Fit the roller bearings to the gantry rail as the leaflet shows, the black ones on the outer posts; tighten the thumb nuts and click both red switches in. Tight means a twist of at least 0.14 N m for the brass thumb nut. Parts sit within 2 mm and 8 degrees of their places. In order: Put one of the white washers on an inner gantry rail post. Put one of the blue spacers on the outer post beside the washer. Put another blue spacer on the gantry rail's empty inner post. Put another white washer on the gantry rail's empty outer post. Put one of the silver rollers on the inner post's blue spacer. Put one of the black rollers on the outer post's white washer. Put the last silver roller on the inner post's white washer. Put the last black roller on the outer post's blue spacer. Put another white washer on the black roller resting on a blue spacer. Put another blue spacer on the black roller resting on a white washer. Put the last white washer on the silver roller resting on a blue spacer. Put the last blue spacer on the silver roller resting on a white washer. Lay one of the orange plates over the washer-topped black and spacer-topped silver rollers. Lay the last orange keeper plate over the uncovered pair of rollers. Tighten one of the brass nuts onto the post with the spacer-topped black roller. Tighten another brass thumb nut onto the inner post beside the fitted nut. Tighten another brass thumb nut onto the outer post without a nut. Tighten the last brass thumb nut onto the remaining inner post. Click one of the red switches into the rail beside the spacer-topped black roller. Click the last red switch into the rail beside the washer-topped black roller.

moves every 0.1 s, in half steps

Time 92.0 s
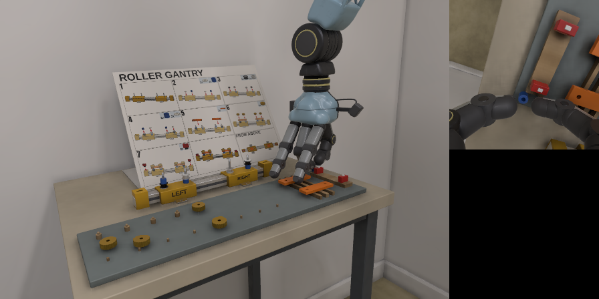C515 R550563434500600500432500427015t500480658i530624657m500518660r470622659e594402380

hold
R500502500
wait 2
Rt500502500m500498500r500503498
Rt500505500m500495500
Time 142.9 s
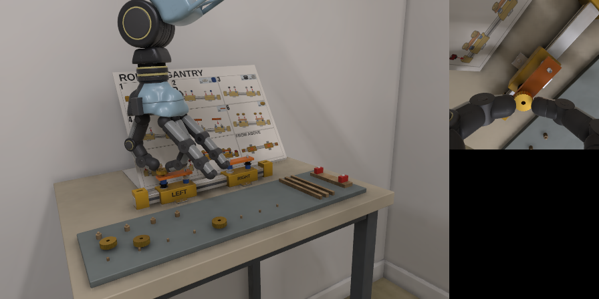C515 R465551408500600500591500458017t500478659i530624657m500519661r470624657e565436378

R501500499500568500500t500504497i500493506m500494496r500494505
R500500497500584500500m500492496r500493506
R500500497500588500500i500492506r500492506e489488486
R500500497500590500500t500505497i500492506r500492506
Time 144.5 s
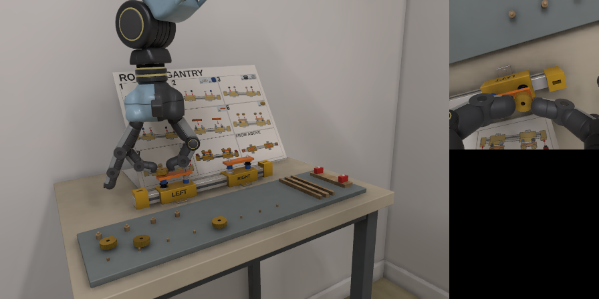C515 R464552407500600500401500489017t500478658i530599675m500518660r470599675e553428360

R499500501501572501500
R499500501501534501500
R499500501500508500500
hold
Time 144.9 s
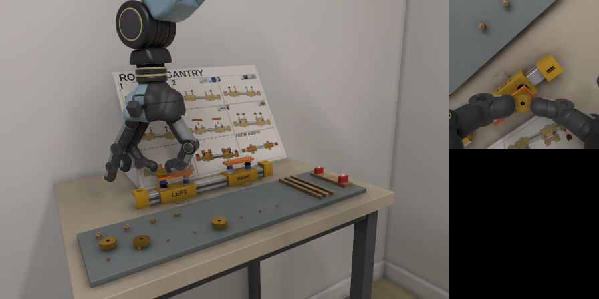C515 R464552407499600500402499522017t500478658i530599675m500518660r470599675e552427357

hold
R500500500500492500500t500503499m500496499
R500500500500482500500t500501500m500500501
R500500500500452500500t500499500m500501500
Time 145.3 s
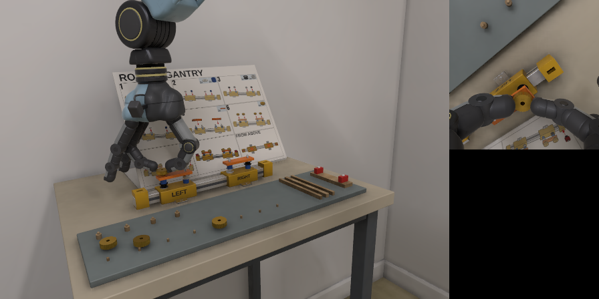C515 R464552407500600500401500516017t500477658i530599675m500517660r470599675e552427358

R500500500500422500500
R501500501500406500500t500499500m500502500
R501500499500404500500t500498500i500502499m500503500r500502499
R503500497500406500500t500499500i500508495m500503500r500508495
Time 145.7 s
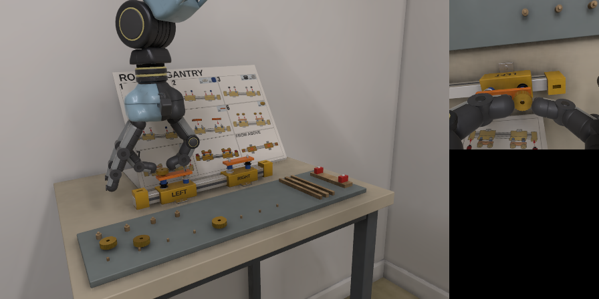C515 R464552408500600500411500455020t500476658i530599675m500519660r470599675e555428362

R501500499500408500500i500514491r500514491
R501500501500408500500i500518487r500515490
R501500501500408500500i500515489r500515489
R503500500500410500500i500511491r500512491
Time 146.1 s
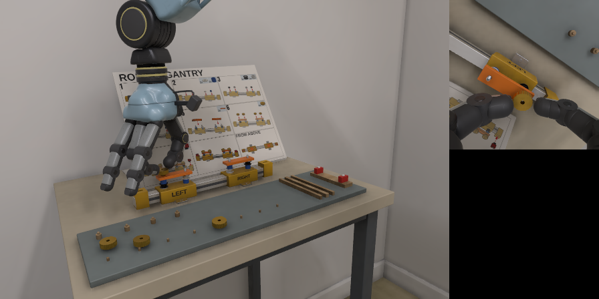C515 R464551408500600500459500409023t500475658i530617663m500521660r470616664e558429367

R503500500500410500500i500507495r500508493
R501500501499410499500t500501500i500504497
R500500500497410500500r500501499
R500500500499410501500r500505496
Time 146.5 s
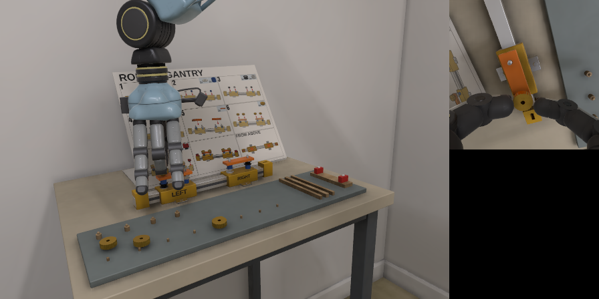C515 R465551408500600500525500403022t500476658i530624657m500521660r470620661e561432372

R501500501500408500500r500505496
R501498501500410500500
R499500501499412501500
R499500501499412501500e516520523
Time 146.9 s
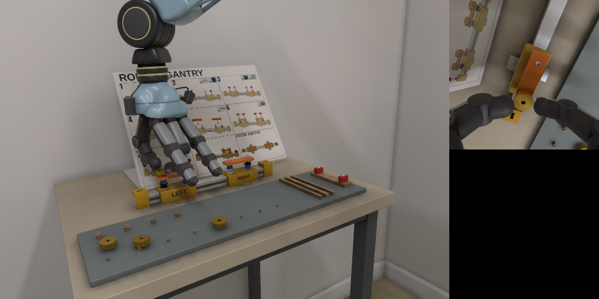C515 R465551408500600500580500439022t500476658i530624657m500521660r470624658e564435376

R501500501500434500500
R500500500500470500500
Rr500502498
hold
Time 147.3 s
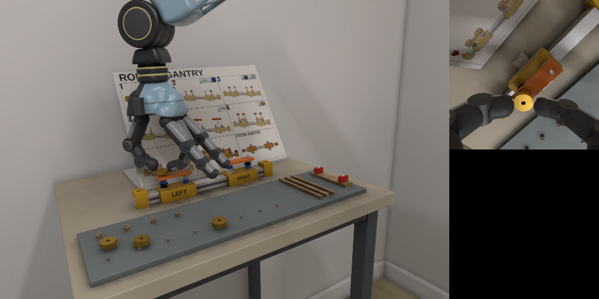C515 R465551408500600500594500466022t500476658i530624657m500521660r470623658e566437378

Ri500500499
R500500500500502500500t500504500m500496500r500502498
R500500500500504500500t500505500i500501499m500495500
R500500500500512500500t500505500m500495500r500502498
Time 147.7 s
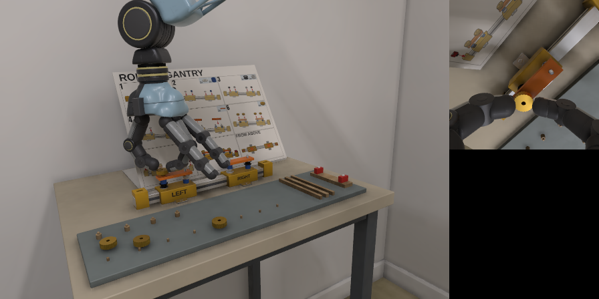C515 R465551408500600500593500464017t500478658i530624657m500519660r470622659e566437378

R501500499500520500500t500500499m500499499
R501500499500540500500t500501498i500498502m500496498r500501499
R500502497500568500500t500503497i500493506m500493496r500498502
R500500497500584500500t500505497i500493506m500493496r500494505
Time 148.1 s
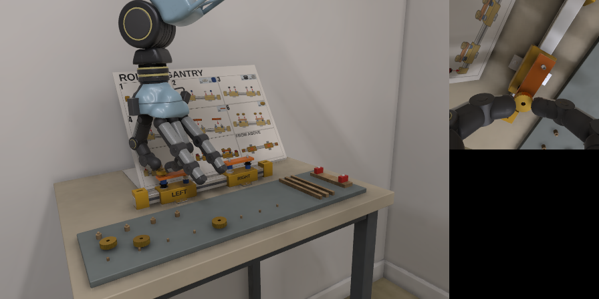C515 R465551408500600500583500444017t500478658i530624658m500518660r470621660e565435377

R499500496500588500500i500492506r500492506
R499500499501590499500i500492506m500492497r500492506
R499498499501590499500i500492506r500494504
R497500497500590500500i500492505
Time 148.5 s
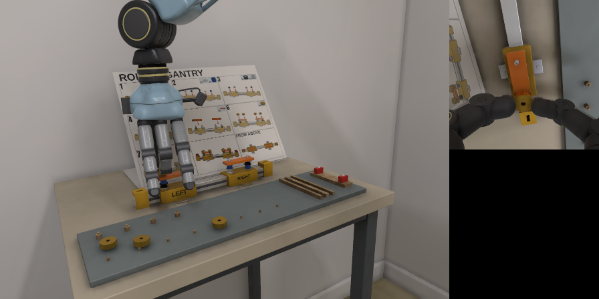C515 R465552408500600500532500405017t500478658i530614665m500518660r470609669e562432372

R497500497500592500500i500492505e486490483
R496500498500594500500i500492505r500503498
R497500500501592499500i500492505
R497500500501592499500i500492504
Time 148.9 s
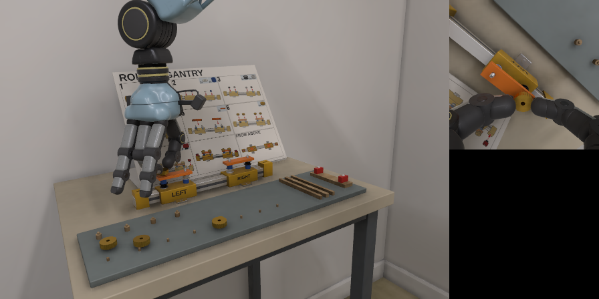C515 R465552407500600500457500410017t500478658i530603673m500518660r470605672e559429368

R497500500500592500500
R497500500501592501500
R496500501500592500500i500497501r500502498
R496500501501592499500
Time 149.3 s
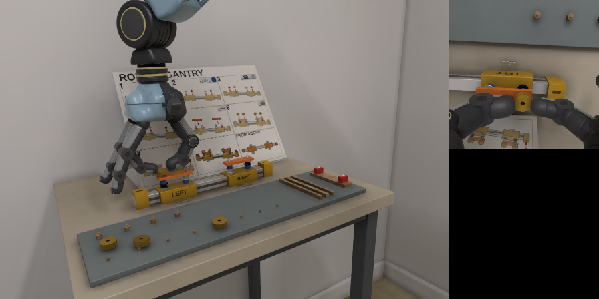C515 R464552407500600500410499457016t500477658i530597675m500517660r470605672e555428362

R497500503501592499500
R499500501500592500500
R500500503500570500500
R500500503500532500500
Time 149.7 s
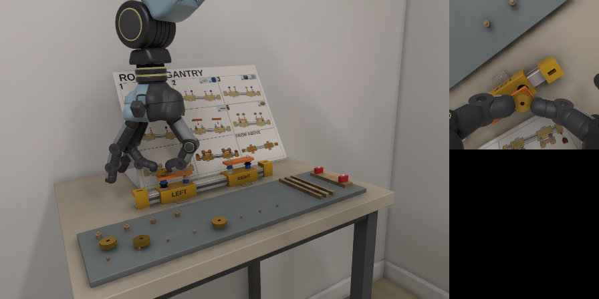C515 R464552407500600500402500518016t500477658i530595676m500517660r470602674e551427357

hold
hold
R500500500500494500500t500504498m500495497r500505497
R500500500500482500500t500501499m500499499r500502499
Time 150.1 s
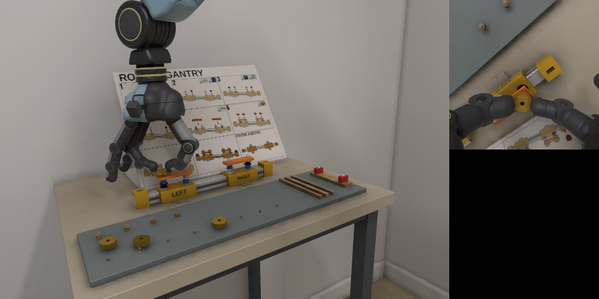C515 R464552407500600500402500521016t500477658i530595676m500517660r470602674e551427357

R500500500500452500500t500499500m500501500r500501500
R501500499500422500500r500499500
R503500500500406500500t500499500m500502500
R503500500500404500500t500498500i500502499m500502500r500499501
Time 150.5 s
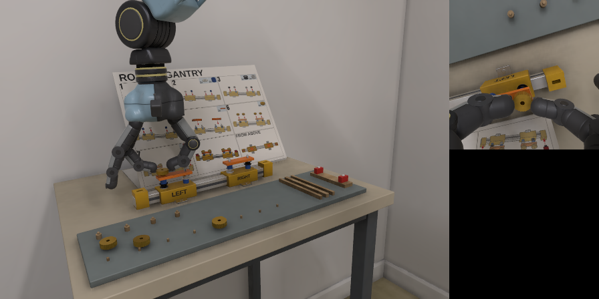C515 R464552407500600500404500472018t500476658i530595676m500518660r470601674e554428361

R503500500500406500500i500514492m500504500r500511493
R501500499500406500500t500499500i500517491m500503500r500515490
R500500500500408500500t500501500i500516490r500515489e520512530
R500500500499408501500t500501500i500513491r500511492
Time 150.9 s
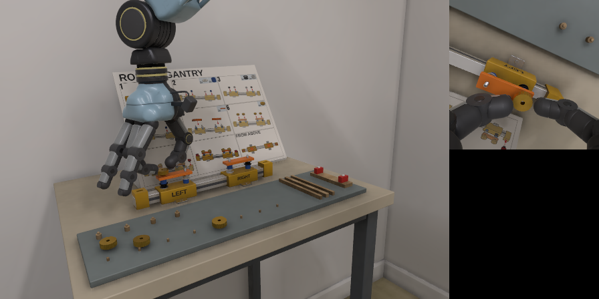C515 R464552407500600500444500417023t500475658i530611667m500522660r470615665e557429366

R503500503499410501500i500512491r500509492
R501498501500410500500i500508494
R500500500500410500500i500506496r500504496
R500500500500410500500
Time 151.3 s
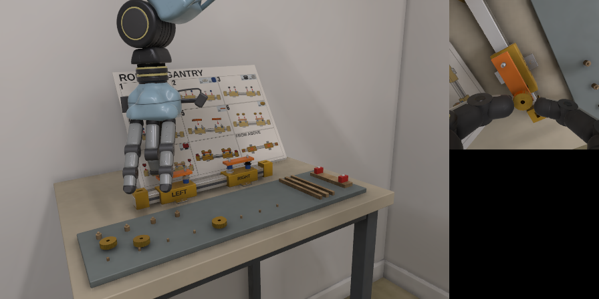C515 R465551407500600500500500400022t500476658i530622659m500522660r470623658e561432372

R503500503500410500500
R501500501500408500500
R501500501499410501500i500501499r500501500
R499500501499412501500
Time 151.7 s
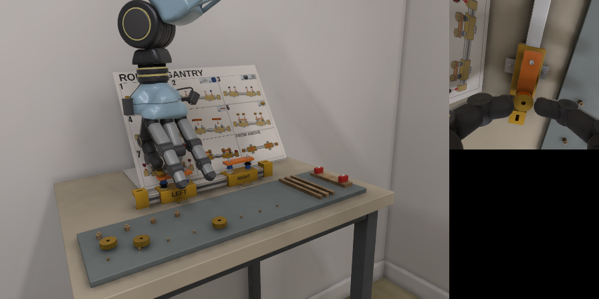C515 R465551408500600500569500427022t500476658i530623658m500522660r470625657e564434376

R501500501500412500500
R500500500500434500500
R499500499500470500500
hold
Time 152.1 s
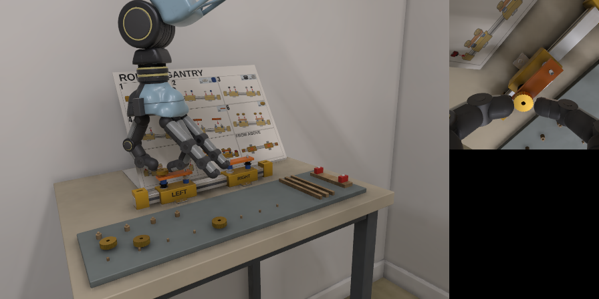C515 R465551408500600500594500466022t500476658i530623658m500522660r470625657e565437378

hold
hold
R500500500500504500500t500504500m500496500
R500500500500506500500t500505500m500495500
